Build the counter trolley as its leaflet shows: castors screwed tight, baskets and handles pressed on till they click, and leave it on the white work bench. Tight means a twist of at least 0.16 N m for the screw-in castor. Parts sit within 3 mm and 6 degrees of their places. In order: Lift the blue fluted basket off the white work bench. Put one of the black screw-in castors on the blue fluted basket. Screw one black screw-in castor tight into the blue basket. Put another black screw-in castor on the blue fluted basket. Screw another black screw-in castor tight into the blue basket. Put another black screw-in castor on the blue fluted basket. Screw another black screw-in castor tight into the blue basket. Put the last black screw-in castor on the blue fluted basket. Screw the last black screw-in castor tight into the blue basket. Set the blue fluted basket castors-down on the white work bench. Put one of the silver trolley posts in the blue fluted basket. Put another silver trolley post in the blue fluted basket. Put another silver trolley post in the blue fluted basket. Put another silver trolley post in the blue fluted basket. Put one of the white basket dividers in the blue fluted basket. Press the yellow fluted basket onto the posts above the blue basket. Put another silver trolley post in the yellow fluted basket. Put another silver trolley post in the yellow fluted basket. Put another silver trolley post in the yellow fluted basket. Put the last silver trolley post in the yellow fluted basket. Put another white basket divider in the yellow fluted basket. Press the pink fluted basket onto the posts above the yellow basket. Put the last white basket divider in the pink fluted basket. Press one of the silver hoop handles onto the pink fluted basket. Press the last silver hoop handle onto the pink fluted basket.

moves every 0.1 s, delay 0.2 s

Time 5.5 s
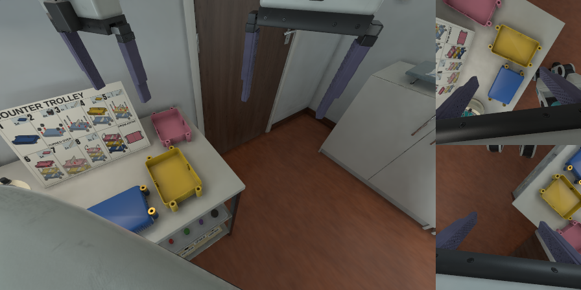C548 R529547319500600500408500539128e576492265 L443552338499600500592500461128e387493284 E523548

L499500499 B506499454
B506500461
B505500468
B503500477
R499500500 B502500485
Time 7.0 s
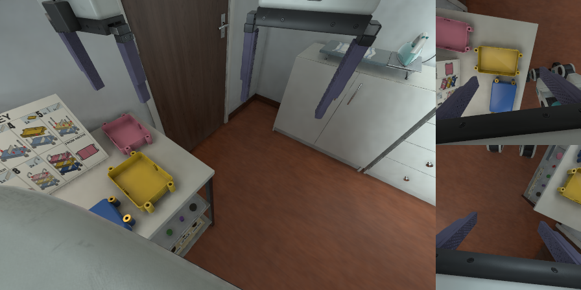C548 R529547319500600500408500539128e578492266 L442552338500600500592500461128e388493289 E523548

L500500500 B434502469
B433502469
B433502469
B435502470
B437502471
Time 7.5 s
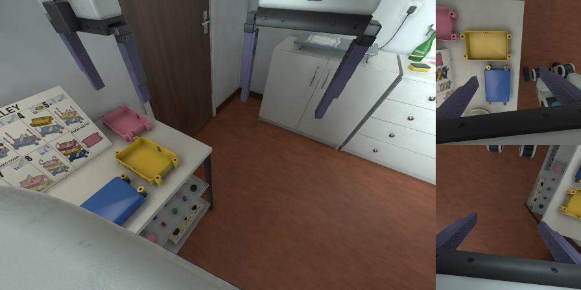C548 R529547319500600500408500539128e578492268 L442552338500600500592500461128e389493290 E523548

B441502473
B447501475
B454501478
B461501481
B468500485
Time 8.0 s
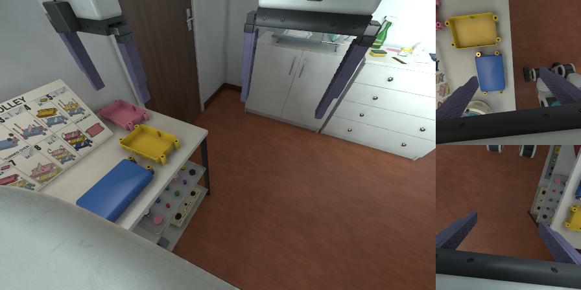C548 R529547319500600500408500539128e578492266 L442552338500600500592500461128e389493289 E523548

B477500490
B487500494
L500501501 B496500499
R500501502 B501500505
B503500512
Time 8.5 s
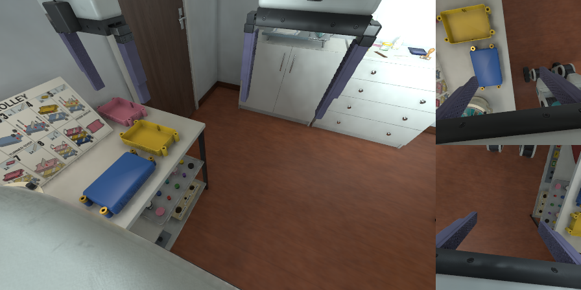C548 R529547319500600500408500539128e577492264 L442552338500600500592500461128e388493288 E523548

B503500520
L499500500 B504500528
R499500500 L499500500 B505500536
B507500543
B508500549
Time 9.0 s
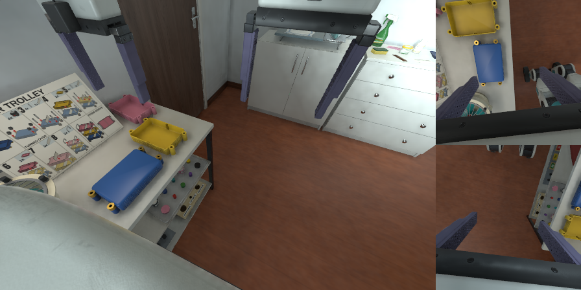C548 R529547319500600500408500539128e577492262 L442552338500600500592500461128e389493288 E523548

L499500500 B509501554
R499500500 B510501560
B511501566
B512501570
B512501573
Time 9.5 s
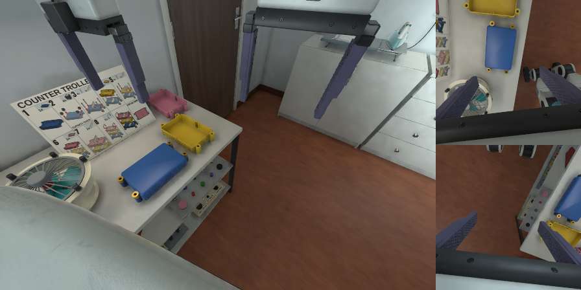C548 R528547319500600500408500539128e578492260 L442552338500600500592500461128e389494289 E523548

R500500501 B513501576
B513501579
B513501581
L499500499 B513501581
B514501581
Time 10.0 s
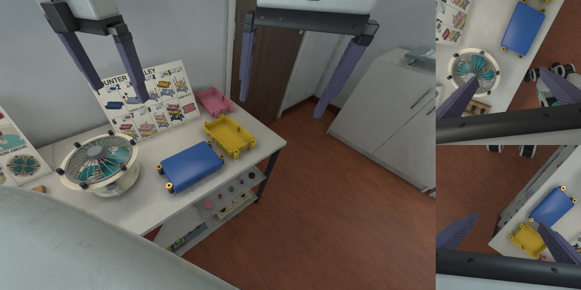C548 R528547319500600500408500539128e578492260 L442552338500600500592500461128e390494289 E523548

L500500500 B514501581
R500500500 B513501579
B512501577
B512500574
B512500570
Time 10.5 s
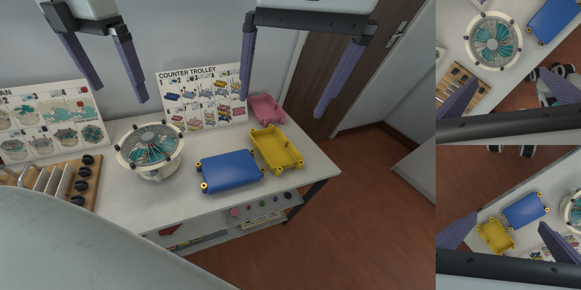C548 R528547319500600500408500539128e577492260 L442552338500600500592500461128e389494289 E523548

B511501566
B510501561
B509500556
B509500550
B508500543
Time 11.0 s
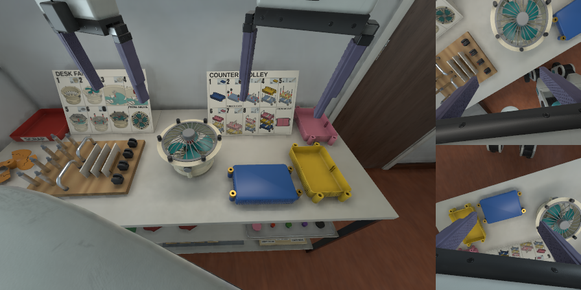C548 R528547319500600500408500539128e577492261 L442552338500600500592500461128e389494289 E523548

R501500500 L501500501 B506500536
L501500500 B504501529
B503501522
B503500514
R501500500 L501500501 B502499506
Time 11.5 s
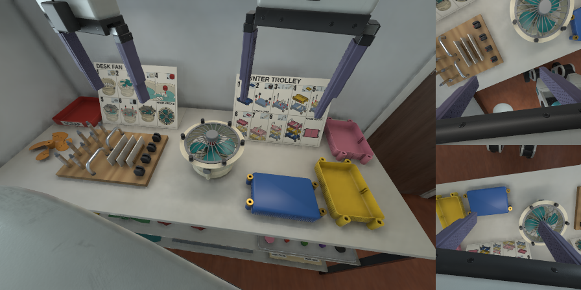C548 R528547319500600500408500539128e577492262 L442552338500600500592500461128e388494288 E523548

hold
hold
hold
hold
hold
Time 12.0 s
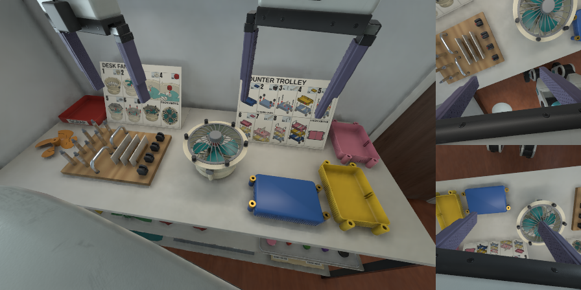C548 R529547319500600500408500539128e577492263 L442552338500600500592500461128e388493287 E523548

hold
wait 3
R502502501501500499500
R505504502502500499500
R508506504503500498500
R511508505504501497500
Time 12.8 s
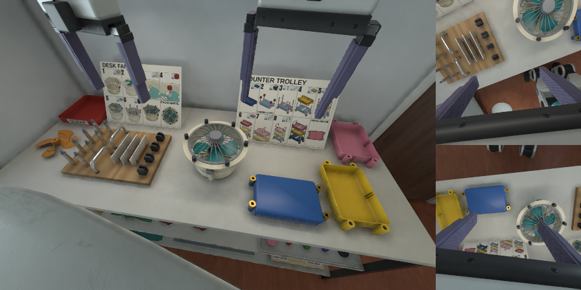C548 R529548319501600501408500539128e577492263 L442552338500600500592500461128e388493287 E523548

R513510506505501496500e510505499
R516512507506500496500e513507499
R517514508507499496500e514506497
R518514509509499495500e516505495
R518515509510499495500e517506495
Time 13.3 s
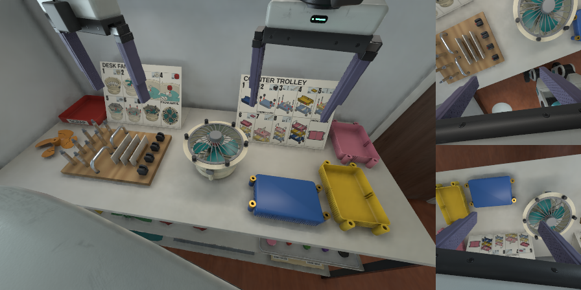C548 R535553322506599509408502539128e582494262 L442552338500600500592500461128e388493287 E523548

R518515509511498495500e519507493
R518514511512497496500e520508492
R516512514515495497500e521509491
R512508518519494498500e523510489
R505500523522492500500
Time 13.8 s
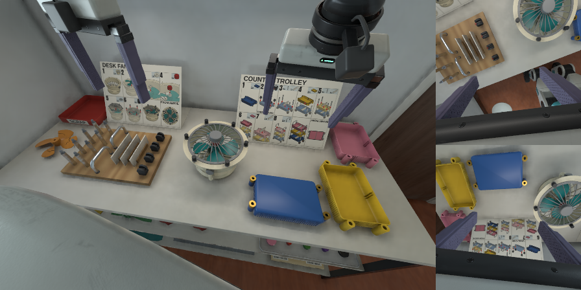C548 R545561328514595529407503537128e592498259 L442552338500600500592500461128e388493287 E523548

R498489529524491502500
R491476534527489504500e517505486
R484463536529486506500e515503485
R478450534530484506500e514501485
R474441528530481505500e511500487
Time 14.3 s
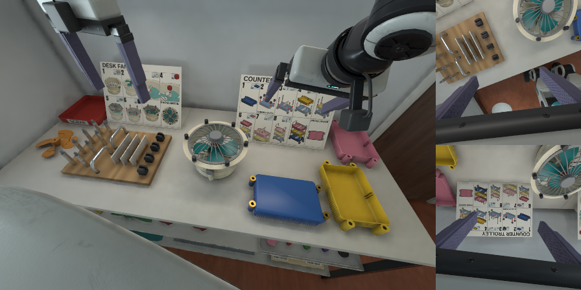C548 R546558342505573568403489520128e603502252 L442552338500600500592500461128e388493287 E523548

R470438519529479504500e510499487
R467440509528477502500e509499487
R466446497525475499500e508500488
R466455486521474496500e508500489
R468468477518473493500e508500489
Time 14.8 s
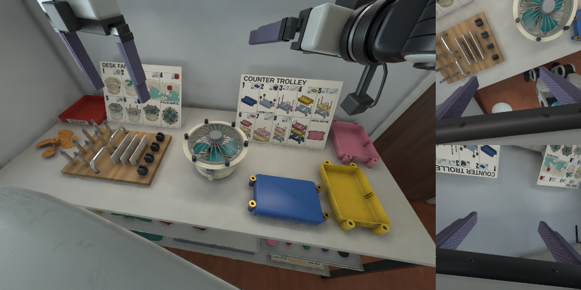C548 R531527355469527591405482473128e609502245 L442552338500600500592500461128e388493287 E523548

R471482470516473489500e507500489
R476497466512474486500
R482511463508475483500
R490522462505476481500e505500491
R500533463502478479500e506503492
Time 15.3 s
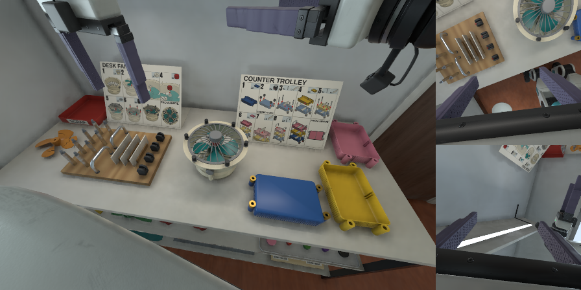C548 R515513341429510570431511429128e613501238 L442552338500600500592500461128e388493287 E523548

R511542465499481476500e505501492
R521547467497484475500e504499491
R531550471495487474500e503499492
R539549474494489473500e503499492
R547546476492492473500e502498493
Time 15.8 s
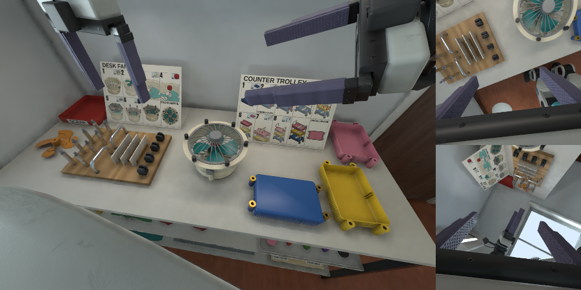C548 R517532321418541540473533410128e616501233 L442552338500600500592500461128e388493287 E523548

R553543477491494474500e502498493
R556538479491496475500e502498493
R558531481491498476500e501498494
R558525483491500477500e501498495
R555520484492502478500e501499496
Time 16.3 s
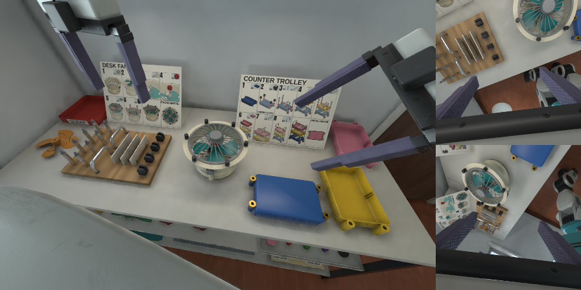C548 R544557308444580520502526403128e618501228 L442552338500600500592500461128e388493287 E523548

R552514484492503480500e501499496
R548510485493503482500e500499497
R542506487494503484500e500498497
R536503488494503487500e500498498
R529501490495503489500e500499499
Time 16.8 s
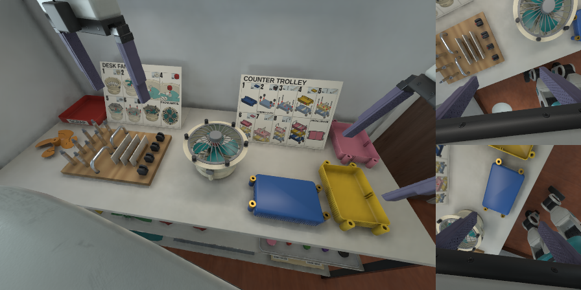C548 R574567299479598508506509401128e619501225 L442552338500600500592500461128e388493287 E523548

R523501492497502491500
R516500495498501494500
R510500497498501496500
R504500498
hold
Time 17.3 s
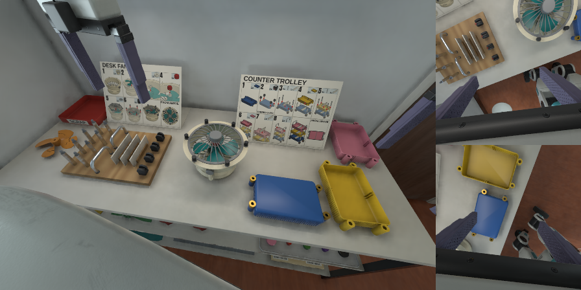C548 R589568294498600501502501400128e619501224 L442552338500600500592500461128e388493287 E523548

hold
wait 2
L500502500
L499505499499499499500
L498508498
L498510497498499499500e498501498
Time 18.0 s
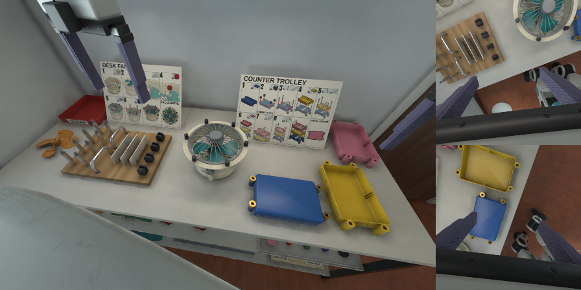C548 R590568293500600500501500400128e619501224 L442553338500600500592500461128e388494287 E523548

L498512497498498498500e498500497
L498514497498497498500e496503497
L497517498499497497500e494506497
L496520501500497497500e493508497
L496522505501496496500e492509497
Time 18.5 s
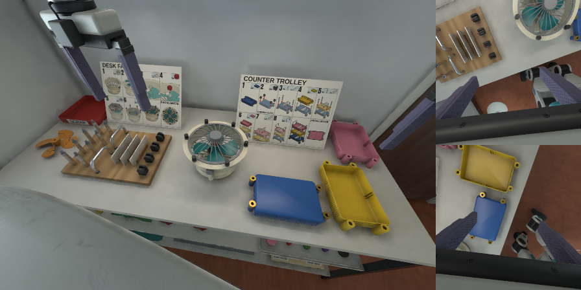C548 R590568293500600500501500400128e619501224 L441559337503600496593496465128e386495286 E523548

L496523508502496495500e490511496
L495525512505496494500e488514494
L496527516507496494500e487517494
R500500500 L497528518508497493500e488519495
L500529518508498492500e488520495
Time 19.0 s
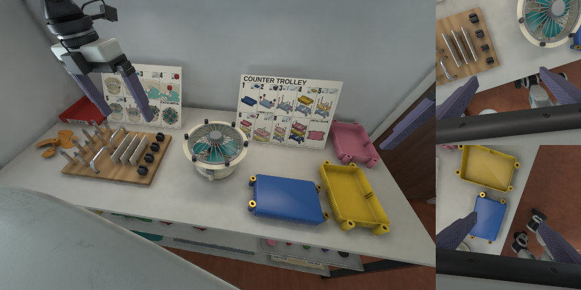C548 R590568293500600500501500400128e619501224 L439571340512599500595489471128e381501284 E523548

L504530518509499492500e488523496
L508532516510499492500e489525497
L513532514510500491500
L520530512510502489500
L527529509510503488500e493527499
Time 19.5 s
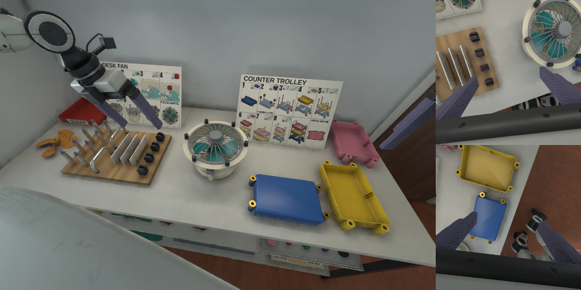C548 R590568293500600500501500400128e619501224 L440588350526595516594479472128e374513282 E523548

L534526506511505488500e495531502
L542521506513506487500e497532504
L550512509517508485500e499533508
L557498515522511484500
L560482519527512485500e508535513
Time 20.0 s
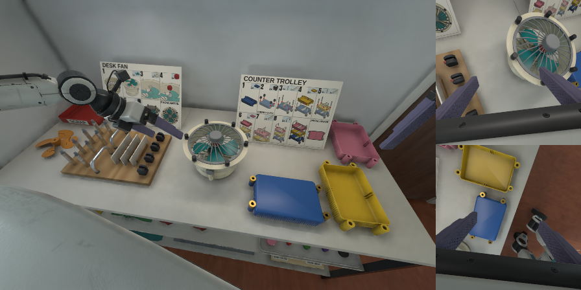C548 R590568293500600500501500400128e619501224 L456603355548582532585466460128e371530283 E523548

L559470519531513487500e511531515
L558460514534515488500e514526517
L557455507535517490500e516524518
L556451498535518491500e518522519
L555450486536519491500
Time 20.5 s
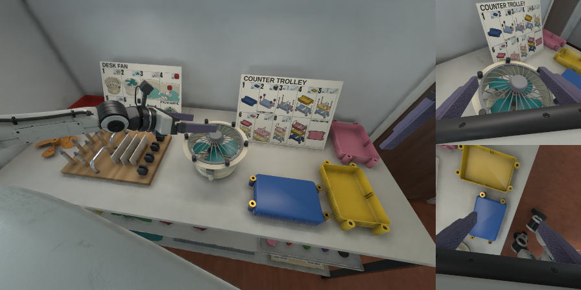C548 R590568293500600500501500400128e619501224 L489593363576543549561477424128e376548290 E523548

L555452474537520491500e523519520
L554456461536522491500e525518520
L551462448536523492500
L546470438536524494500
L540479431536525495500e529507521
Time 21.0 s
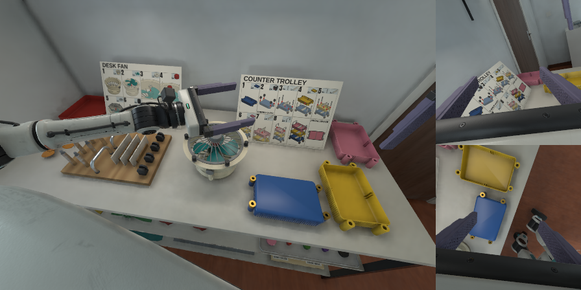C548 R590568293500600500501500400128e619501224 L520567352596499529528530409128e388559301 E523548

L533490426536527495500e530506520
L526501424535527497500e531501520
L519512426535527498500e531498519
L511523429535528499500e532496518
L504532437534527501500e532492517
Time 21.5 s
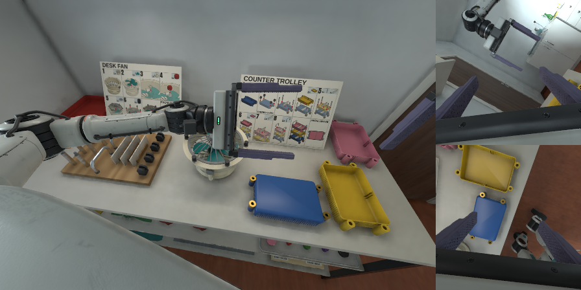C548 R590568293500600500501500400128e619501224 L542557314596488474495583444128e404562313 E523548

L498539446533526502500e531491515
L494545456533526504500e530491513
L490549468533525505500e531488512
L487550480532523505500e529487510
L485549492530522506500e528486509
